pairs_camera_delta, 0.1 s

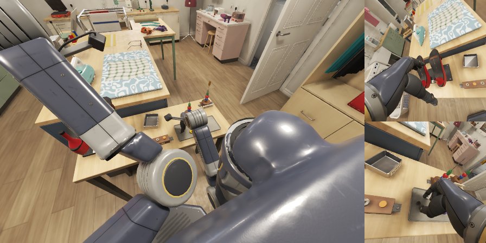R -2 35 691, -17 64 75, -2 -76 65, 11, tips 15 28 124, 15 66 126, 6 43 74, -10 40 66, -22 39 60. L -284 -55 379, 0 65 76, 63 59 -50, 96, tips 15 12 123, 21 -106 124, 4 -106 125, -13 -107 122, -28 -104 102. Camera 598, 0 -65 -76

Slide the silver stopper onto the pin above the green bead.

R: position x=-2 y=+10 z=+12 rotation rx=+0.0 ry=-0.1 rz=-0.2 grip=+1 thumb thumb_x=+0 thumb_y=+0 thumb_z=+0 index index_x=-1 index_y=+0 index_z=+0 middle middle_x=+0 middle_y=+0 middle_z=+0 ring ring_x=+0 ring_y=+0 ring_z=+0 little little_x=+0 little_y=+0 little_z=+0 | L: position x=+0 y=+0 z=+0 rotation rx=+0.1 ry=+0.0 rz=+0.0
